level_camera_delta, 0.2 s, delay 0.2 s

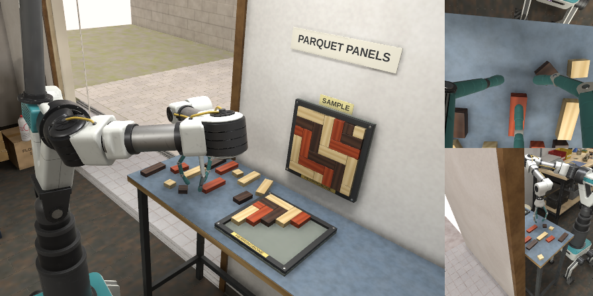R -53 741 1156, 0 100 5, -33 -5 94, 54, tips 0 -34 200, 28 16 200, -29 17 200. Base. Camera 797, 2 46 89, 100 -5 0

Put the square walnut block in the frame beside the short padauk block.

R447513521494535501499t500500500i500499500m500500500 B500500500
